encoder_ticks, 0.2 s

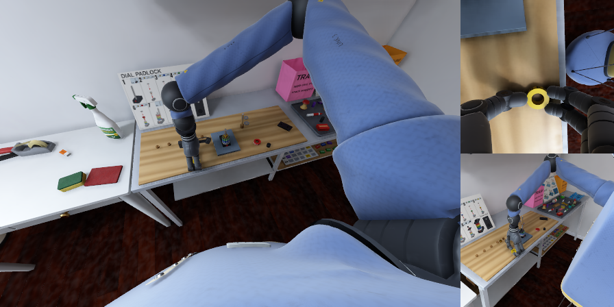R joints 104 13 -115 118 -65 2 16, 583 54 11, -1 0 -100, -100 8 1, 29, tips 0 -27 158, 15 25 159, -15 23 160. Torso joints 629. Base. Camera 130 -19 637, 60 -13 -79, -21 -98 0
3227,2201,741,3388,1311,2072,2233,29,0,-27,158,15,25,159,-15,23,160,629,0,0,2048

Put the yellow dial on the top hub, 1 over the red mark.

3231,2203,744,3391,1309,2075,2234,13,0,-24,157,15,22,159,-15,21,159,629,0,0,2048
